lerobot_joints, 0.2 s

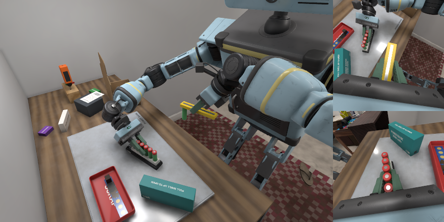R joints 81 38 -62 70 -60 80 -89, 532 -161 62, -24 80 -56, 96 29 1, 17. L joints 121 22 -85 127 -101 63 36, 360 -68 241, 17 -55 -82, -96 -28 -1, 24. Torso joints 424. Base. Camera 736 298 591, -46 -68 -57, -81 58 -3
{"right_j1.pos": 80.7, "right_j2.pos": 38.4, "right_j3.pos": -62.1, "right_j4.pos": 70.3, "right_j5.pos": -59.8, "right_j6.pos": 79.6, "right_j7.pos": -88.5, "right_grip.pos": 16, "left_j1.pos": 121.3, "left_j2.pos": 22.4, "left_j3.pos": -85.3, "left_j4.pos": 127.0, "left_j5.pos": -101.1, "left_j6.pos": 62.6, "left_j7.pos": 36.1, "left_grip.pos": 22, "t1.pos": 423.9, "forward.pos": 0.0, "left.pos": 0.0, "turn_left.pos": 0.0}

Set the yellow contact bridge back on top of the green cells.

{"right_j1.pos": 80.7, "right_j2.pos": 38.4, "right_j3.pos": -62.1, "right_j4.pos": 70.4, "right_j5.pos": -59.8, "right_j6.pos": 79.6, "right_j7.pos": -88.5, "right_grip.pos": 29, "left_j1.pos": 121.3, "left_j2.pos": 22.4, "left_j3.pos": -85.3, "left_j4.pos": 127.0, "left_j5.pos": -101.1, "left_j6.pos": 62.6, "left_j7.pos": 36.1, "left_grip.pos": 13, "t1.pos": 423.8, "forward.pos": -0.1, "left.pos": -0.1, "turn_left.pos": 0.0}
